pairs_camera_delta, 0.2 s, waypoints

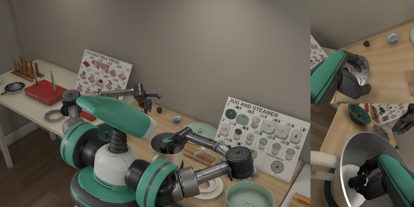R 61 262 1728, 1 85 53, -55 -44 71, 19, tips 16 30 124, 24 64 125, 6 64 125, -10 41 57, -22 40 52. L -45 50 1944, 1 85 53, -20 52 -83, 38, tips 15 -20 124, 24 -73 125, 6 -74 125, -10 -40 66, -21 -39 60. Base. Camera 1234, -2 -84 -54

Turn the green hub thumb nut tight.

R: position x=-1 y=+0 z=+1 rotation rx=+0.2 ry=+18.7 rz=+11.5 grip=-15 thumb thumb_x=+4 thumb_y=+35 thumb_z=-16 index index_x=-3 index_y=-16 index_z=-6 middle middle_x=+0 middle_y=-17 middle_z=-8 ring ring_x=+0 ring_y=+0 ring_z=-1 little little_x=+0 little_y=+1 little_z=-1 | L: position x=+0 y=+0 z=+1 grip=+1 thumb thumb_x=+0 thumb_y=+0 thumb_z=+0 index index_x=+0 index_y=+0 index_z=+0 middle middle_x=+0 middle_y=+0 middle_z=+0 ring ring_x=+0 ring_y=+0 ring_z=+0 little little_x=+0 little_y=+0 little_z=+0 | base forward=+0 left=+0 turn_left=+0.0
